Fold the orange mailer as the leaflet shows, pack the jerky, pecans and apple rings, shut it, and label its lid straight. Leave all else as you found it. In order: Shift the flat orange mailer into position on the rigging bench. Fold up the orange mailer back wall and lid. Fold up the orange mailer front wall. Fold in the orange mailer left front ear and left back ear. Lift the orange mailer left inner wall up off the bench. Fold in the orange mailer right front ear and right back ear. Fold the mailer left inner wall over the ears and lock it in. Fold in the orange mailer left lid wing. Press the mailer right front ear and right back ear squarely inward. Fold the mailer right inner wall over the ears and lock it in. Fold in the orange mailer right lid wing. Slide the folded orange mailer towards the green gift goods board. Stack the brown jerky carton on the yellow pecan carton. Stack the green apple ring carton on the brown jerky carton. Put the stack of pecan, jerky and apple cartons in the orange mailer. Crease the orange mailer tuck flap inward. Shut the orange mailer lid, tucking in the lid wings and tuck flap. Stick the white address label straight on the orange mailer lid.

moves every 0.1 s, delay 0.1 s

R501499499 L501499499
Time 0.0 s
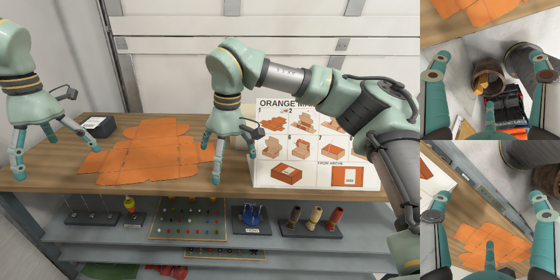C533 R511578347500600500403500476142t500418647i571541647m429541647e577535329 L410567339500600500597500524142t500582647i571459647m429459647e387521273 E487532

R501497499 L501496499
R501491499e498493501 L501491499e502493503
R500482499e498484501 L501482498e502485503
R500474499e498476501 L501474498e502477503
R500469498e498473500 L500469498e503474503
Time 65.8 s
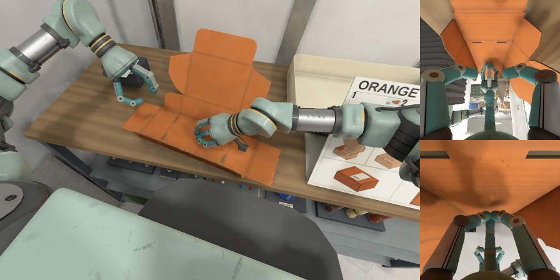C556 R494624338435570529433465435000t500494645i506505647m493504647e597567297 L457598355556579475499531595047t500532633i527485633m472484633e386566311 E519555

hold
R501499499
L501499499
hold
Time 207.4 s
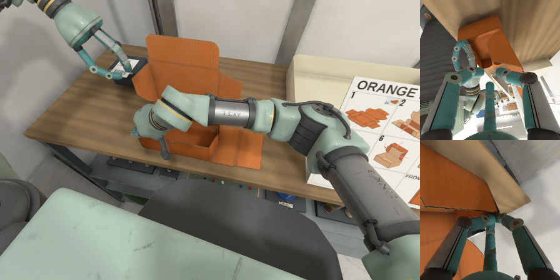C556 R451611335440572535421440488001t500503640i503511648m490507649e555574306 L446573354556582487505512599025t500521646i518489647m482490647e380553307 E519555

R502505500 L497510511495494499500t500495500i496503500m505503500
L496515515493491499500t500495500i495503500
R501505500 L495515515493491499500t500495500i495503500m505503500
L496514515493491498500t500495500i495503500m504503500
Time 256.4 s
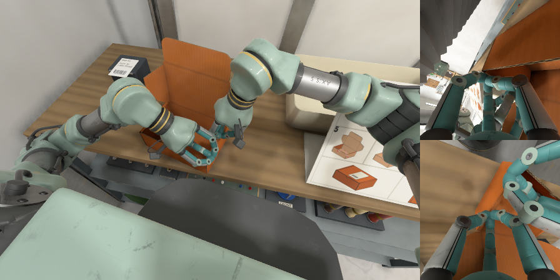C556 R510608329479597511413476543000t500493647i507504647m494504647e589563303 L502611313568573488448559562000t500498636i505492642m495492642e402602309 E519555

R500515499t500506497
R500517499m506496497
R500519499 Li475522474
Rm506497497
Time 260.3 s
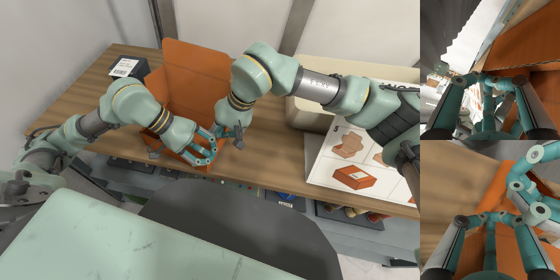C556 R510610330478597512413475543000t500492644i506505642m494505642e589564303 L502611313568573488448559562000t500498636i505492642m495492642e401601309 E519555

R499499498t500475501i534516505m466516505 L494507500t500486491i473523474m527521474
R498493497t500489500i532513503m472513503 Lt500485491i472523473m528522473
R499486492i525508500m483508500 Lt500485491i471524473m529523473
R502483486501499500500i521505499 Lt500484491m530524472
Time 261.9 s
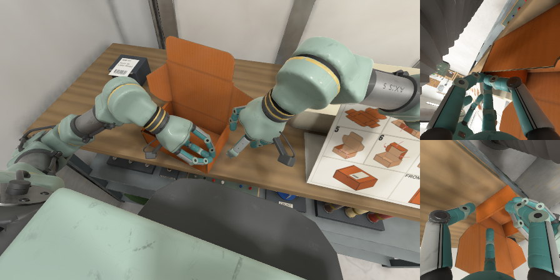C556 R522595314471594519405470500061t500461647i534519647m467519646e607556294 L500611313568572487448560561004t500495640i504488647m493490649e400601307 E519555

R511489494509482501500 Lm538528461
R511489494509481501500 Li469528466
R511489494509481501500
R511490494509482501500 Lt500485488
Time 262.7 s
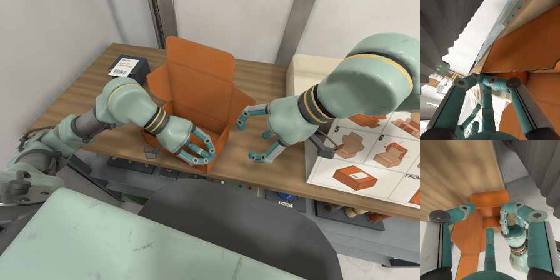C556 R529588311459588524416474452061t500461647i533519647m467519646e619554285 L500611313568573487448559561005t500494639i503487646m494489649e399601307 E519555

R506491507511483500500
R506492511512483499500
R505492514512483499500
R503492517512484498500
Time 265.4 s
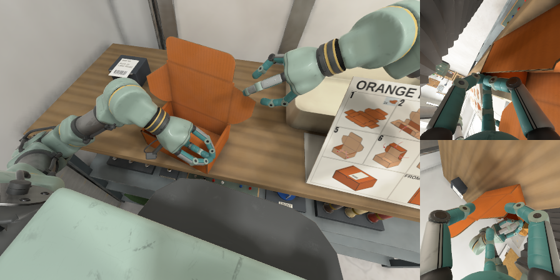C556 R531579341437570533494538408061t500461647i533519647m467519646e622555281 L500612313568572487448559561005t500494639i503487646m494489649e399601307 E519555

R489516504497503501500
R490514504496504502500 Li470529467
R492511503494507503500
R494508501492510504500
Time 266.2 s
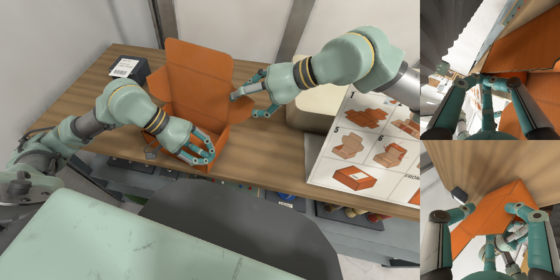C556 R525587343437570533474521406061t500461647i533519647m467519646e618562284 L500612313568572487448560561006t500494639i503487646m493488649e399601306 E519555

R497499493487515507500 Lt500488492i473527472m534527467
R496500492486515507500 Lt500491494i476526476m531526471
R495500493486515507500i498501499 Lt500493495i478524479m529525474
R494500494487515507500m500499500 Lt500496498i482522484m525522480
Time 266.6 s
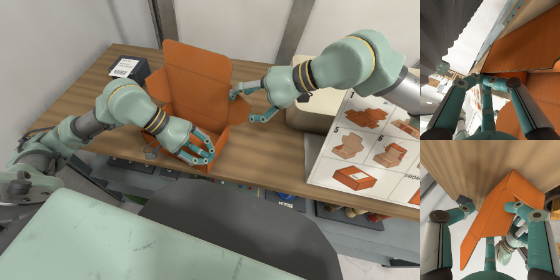C556 R524588341438571533455502411061t500461647i535517647m467520646e618564284 L500612313568572487448560561006t500494639i503487646m493488649e399601306 E519555

R493500494487515507500i497503499 Lt500500501i487519489m520519485
R492500494487514507500m500498500 Lt500503503i492516493m515516489
R494500495491510505500i497504500 Lt500505504i494515495m513515491
Li494515494
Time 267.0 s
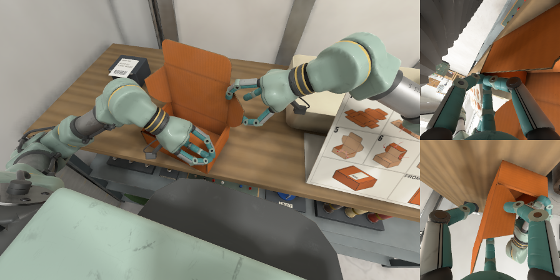C556 R522588338438571533438481424060t500461647i534516646m467519646e616567285 L500612313568572487448560561006t500494639i503486646m492489649e399601306 E519555

Ri497505501
Ri497506501
hold
hold
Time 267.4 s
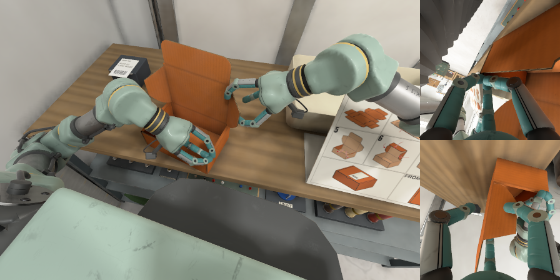C556 R521588338438571533436479426060t500461647i533517647m467519647e616567285 L500612313568572487448560561007t500494639i503486646m492489650e399601306 E519555

Ri498505500
R498499499498502501500t500508500i492498500m500499500
R495498497493507504500t500504499i496498499m504498499
R491498495490512506500t500512496i484492494m516491495
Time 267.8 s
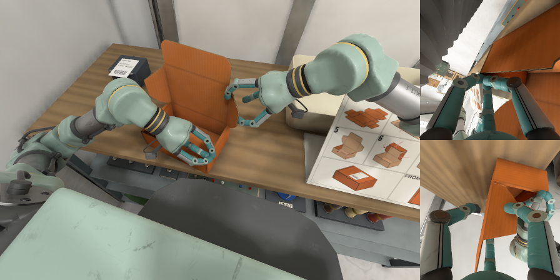C556 R521588338438571533436479426058t500463647i532518647m467519647e616567285 L500612313568572487448560561007t500494639i503486646m492489650e399601306 E519555

R489498494488514507500t500522491i471485486m531483487
R487498495487515507500t500529487i464483479m537479479
R488498497487515507500t500520490i474489485m529482481
R490499498489512506500t500486508i518513512m489505506 Lt500506505i495515496m512514492
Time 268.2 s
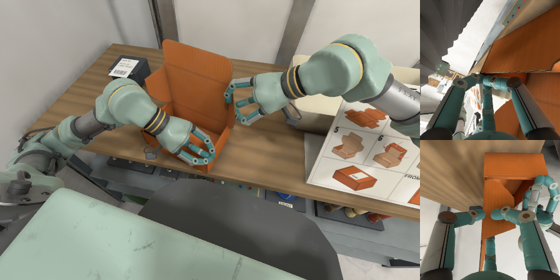C556 R517588336438571533428464441009t500487638i508499635m487509641e613568287 L500612313568572487448560561007t500494639i503486646m492489650e399601306 E519555

R494500499493507504500t500485509i521519515m484507509 Lt500507505i496514496m511513492
R498500499i525523515m481507508
Ri521522509m486504504
Rt500499500i514516504
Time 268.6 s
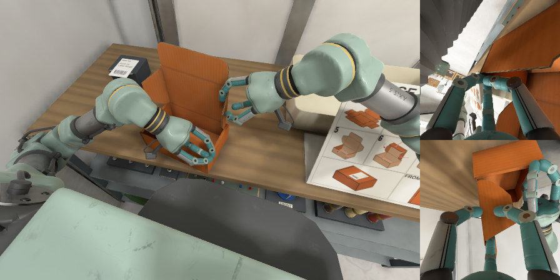C556 R515588336438571532424454454040t500474646i526512648m474515648e611570289 L500612313568572487448560561007t500494639i504486646m492489649e399601306 E519555

R500499499501500500500i507510501
Rt500499500i501505500m500499500
Ri496501499m506497498
R502500501502498499500t500490500i502504498m499502498
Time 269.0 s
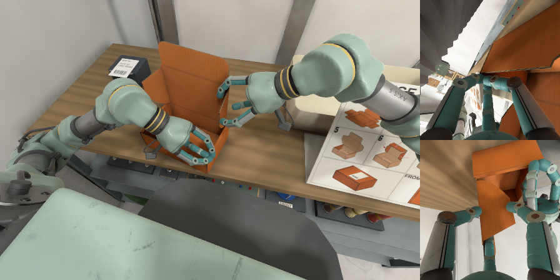C556 R515588335438571533424455454053t500474646i536522650m469517649e611570288 L500612313568572487448560561007t500494639i504486646m492489649e399601306 E519555

R506501503506493497500i502503498m498502498e506495497
R510502505510488495500i502502498
R512502505512485494500i500499498
R511502504513485493500i498498498
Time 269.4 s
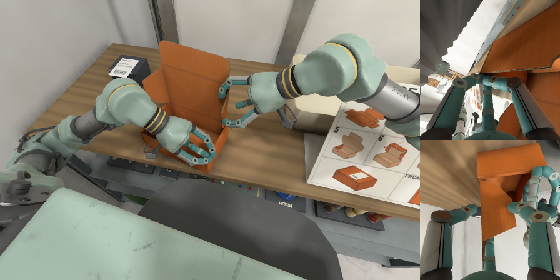C556 R516588337437571533426460445060t500464646i537525648m469517647e613568288 L500611313568572487448560561007t500494639i504486646m492489649e399601307 E519555

R509500503513485493500i497497499
R507498502513485494500i497497500
R506497501513485494500i497497500
R505497501513485494500i497497500
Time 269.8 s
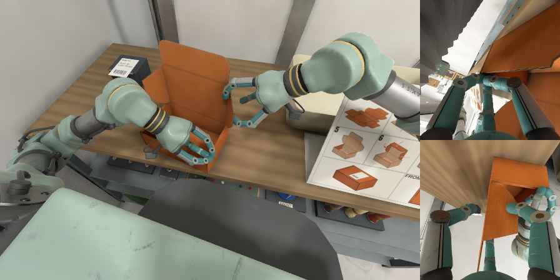C556 R520588338437571532439479424059t500464646i534521646m468518647e616566286 L500611313568572487448560561007t500494639i504486646m492489649e399601307 E519555

R505497500514486493500
R505496501514486493500
R505496500513485493500
R504497500511487495500
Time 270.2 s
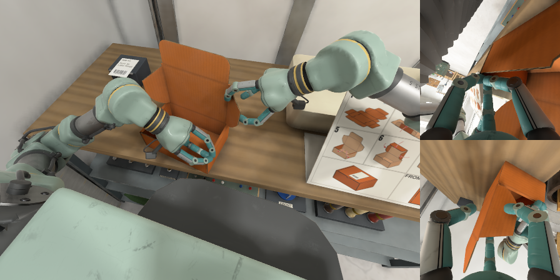C556 R522587338437571533451497413057t500464646i532519646m468518647e617564285 L500611313568572487448560561007t500494639i504486646m492489649e399601307 E519555

hold
R502499500
hold
hold
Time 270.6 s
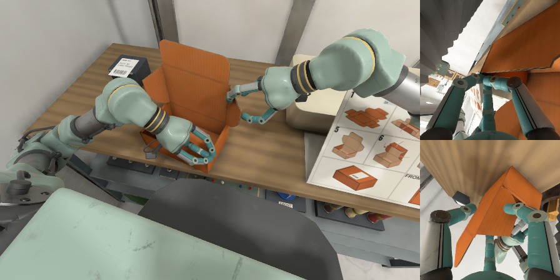C556 R523587338437570532462507408057t500464646i532519646m468518647e618562284 L500611313568572487448560561007t500494639i504486646m492489649e399601307 E519555

hold
R499498497500498497500t500507500i494496500m507497500
R498497494500497495500t500511500i491494500m511494500
R497496493501496494500t500511500i490494500m511494500
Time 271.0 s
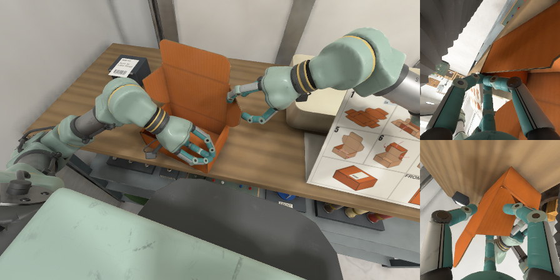C556 R522587338438572531463508408050t500468646i529517646m471516647e618562284 L500611313568572487448560561007t500494639i504486646m492489649e399601307 E519555

R498497494501496494500t500507500m504498499
R499496495501495494500t500508498i491495497m510494496
R500496495502495494500t500518492i479488489m523487488
R500495495503494494500t500526486i469482479m533481478
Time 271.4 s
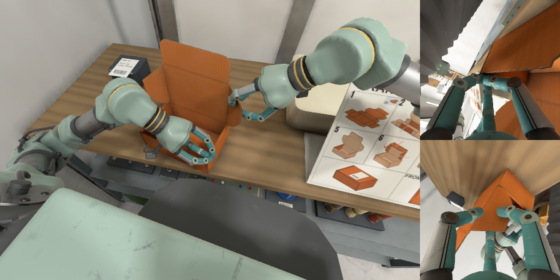C556 R522586336442576529469512406025t500480645i518510645m482510645e616557286 L500611313568572487448560561007t500494639i504486646m491489649e399601307 E519555

R500496495503492493500t500522487i473485480m528484479
R500495495504490492500t500487507i511510508m490506505
R500495494505489492500m487507507
R500495495505490494500t500487506m485508507
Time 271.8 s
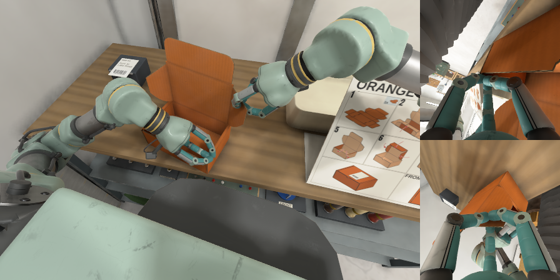C556 R522585334446580527481519404008t500488642i511502641m489507643e615552288 L500611313568572487448560561007t500494639i504486646m492489649e399601306 E519555

R500497496503493496500i505506503m493504503
R499498498499501499500t500499501i501502501m499500500
R498499499494509502500m502498499
R497500499491515504500m502499499
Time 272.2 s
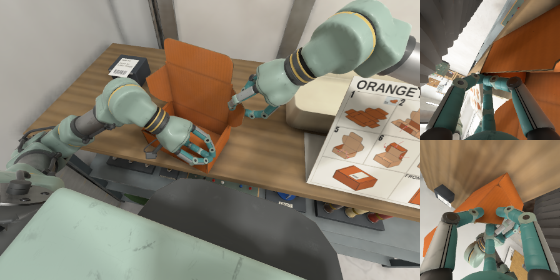C556 R521584333448582526484520403028t500479647i519510647m480511647e614549289 L500611313568572487448560561007t500494639i504486646m492489649e399601306 E519555

R496500499489517505500
R495500498489517505500
R493500498490516506500i499500500
R492500498490516506500
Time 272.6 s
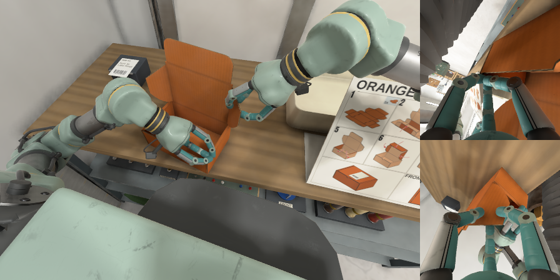C556 R520584333449582525465507407027t500479647i519510647m481511647e613550290 L500611313568572487448560561007t500494639i504486646m492489649e399601307 E519555

R492500498490517505500
R492500498489517505500
R492500499490516505500
R493500500490516505500i498501499
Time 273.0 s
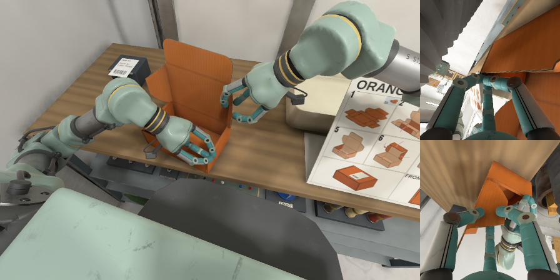C556 R517584332449582526446492416027t500479647i519510647m481511647e610552292 L500611313568572487448560561007t500494639i504486646m492489649e399601306 E519555

R493501501490516505500
R493501501490517505500i498502499
R492501501490516505500
R493501502490516505500i498502500
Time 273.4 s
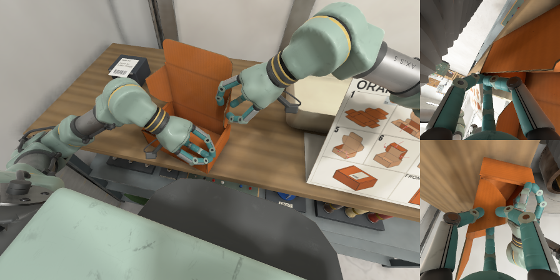C556 R514585333449582526430478432026t500479647i519509646m481511647e607554294 L500611313568572487448560561007t500494639i504486646m492489649e399601306 E519555

R493501502490516506500i498503500
R493501502490517506500
R494501502489517505500
R495501503489517505500i498503501e493503504
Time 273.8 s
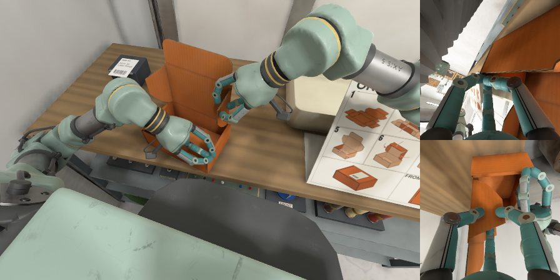C556 R511586333449582526420465452026t500479647i518510646m481511647e605557295 L500611313568572487448560561007t500494639i504486646m492489649e399601307 E519555

R495501503490516505500
R495501503490516505500
R495501504490516505500i499502500
R495502505490517505500i500502500
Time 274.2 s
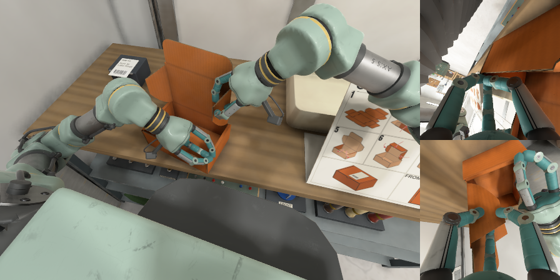C556 R509586335449582525414455475026t500479647i517511647m481511647e602559297 L500611313568572487448560561007t500494639i504486646m492489649e399601307 E519555

R494502506491516505500
R495501504494510503500
R498500502497505502500
hold
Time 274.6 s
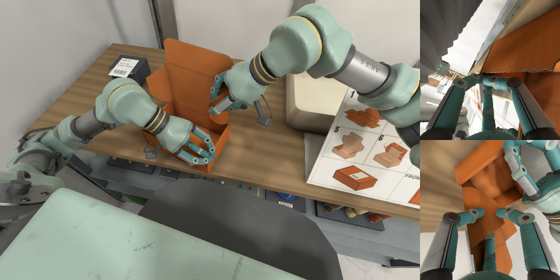C556 R507587337449582525414449495027t500479647i517512647m481511647e599561298 L500611313568572487448560561007t500494639i504486646m492489649e399601307 E519555

Ri501500500
R500499500
Rt500500499
Ri500499500
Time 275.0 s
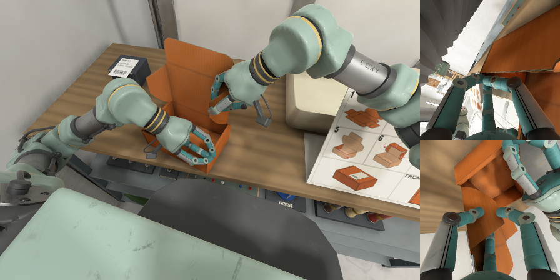C556 R507587337449582525415448496027t500479647i518512647m481511647e599561298 L500611313568572487448560561007t500494639i504486646m492489649e399601307 E519555

Ri500499500
hold
Ri498498499m502499499
Rt500505498i493495497m507496497
Rt500509496i488493494m512493494
